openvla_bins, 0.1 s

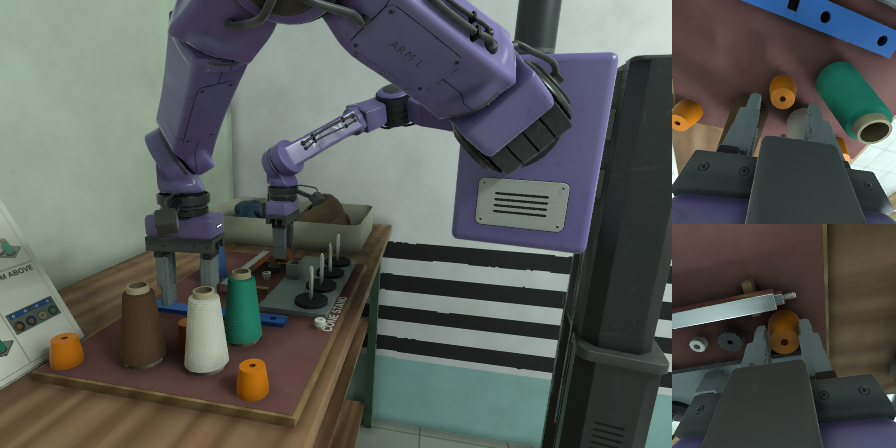R -123 63 993, -2 97 23, 22 -22 95, 34. L -213 105 617, -3 97 23, 100 4 -8, 51. Base. Camera 341, 3 -97 -23

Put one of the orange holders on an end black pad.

130 119 126 128 128 128 70 128 128 128 128 128 128 137 128 128 128
